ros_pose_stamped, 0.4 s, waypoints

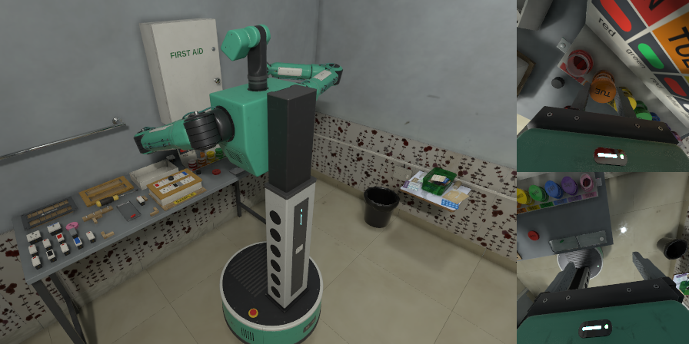R 404 -363 1075, 0 0 -100, -1 -100 0, 110. L 602 -16 828, 0 0 -100, 53 -85 0, 47. Base. Camera -738 708 1605, 64 -56 -53, -67 -74 -3
right_pose: {position: {x: 0.4040, y: -0.3635, z: 1.0752}, orientation: {x: 1.000, y: -0.004, z: 0.002, w: 0.001}}
right_gripper: {position: 0.1100}
left_pose: {position: {x: 0.6015, y: -0.0162, z: 0.8280}, orientation: {x: 0.962, y: 0.274, z: -0.001, w: 0.001}}
left_gripper: {position: 0.0471}
base: {forward: 0.0000, left: 0.0000, turn_left: 0.000}

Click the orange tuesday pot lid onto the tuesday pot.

right_pose: {position: {x: 0.4041, y: -0.3636, z: 1.0751}, orientation: {x: 1.000, y: -0.004, z: 0.002, w: 0.001}}
left_pose: {position: {x: 0.6009, y: -0.0178, z: 0.8177}, orientation: {x: 0.962, y: 0.274, z: -0.001, w: 0.001}}
left_gripper: {position: 0.0381}
base: {forward: 0.0000, left: 0.0001, turn_left: 0.000}
